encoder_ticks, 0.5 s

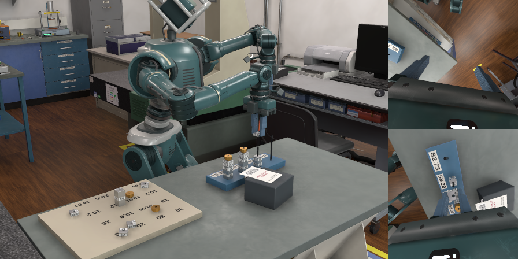R joints 80 44 -71 103 -94 103 -8, 459 -198 156, 0 0 -100, 91 -42 0, 24. L joints 109 48 -95 118 -75 92 -109, 381 169 210, 0 0 -100, 0 100 0, 110. Torso joints 405. Base. Camera 879 -1665 678, -39 86 -32, 91 41 -1
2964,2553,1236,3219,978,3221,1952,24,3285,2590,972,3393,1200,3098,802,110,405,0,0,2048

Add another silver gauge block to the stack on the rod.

2942,2558,1227,3223,959,3199,1947,19,3285,2590,972,3393,1200,3098,802,110,405,0,0,2048
